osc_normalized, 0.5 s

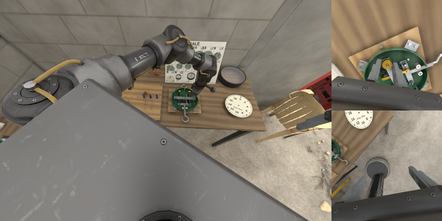R 422 -301 408, 0 0 -100, 0 -100 0, 110. L 595 116 52, 0 0 -100, -100 9 0, 29. Base. Head 34 63. Camera 103 35 724, 37 26 -89, 56 -83 0

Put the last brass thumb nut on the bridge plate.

[0.000, 0.000, 0.000, 0.000, 0.000, 0.000, -1.00, -0.208, 0.458, 0.164, 0.003, -0.008, 0.418, 0.37, 0.000, 0.000, 0.000, 0.000, 0.000]
